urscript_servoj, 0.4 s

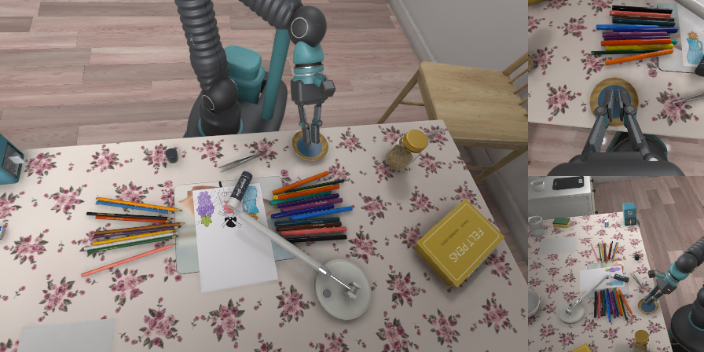R joints -65 -23 117 153 -52 42, 297 320 39, 56 37 -75, 55 -83 0, 8. Torso joints 90. Camera 736 269 616, -46 -4 -89, -29 95 12
servoj([-1.1398, -0.4067, 2.0450, 2.6773, -0.9095, 0.7316])
rq_move(235)
set_torso([0.090])

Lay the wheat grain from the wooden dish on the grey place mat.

servoj([-1.1341, -0.3954, 2.0770, 2.6596, -0.8717, 0.7605])
rq_move(232)
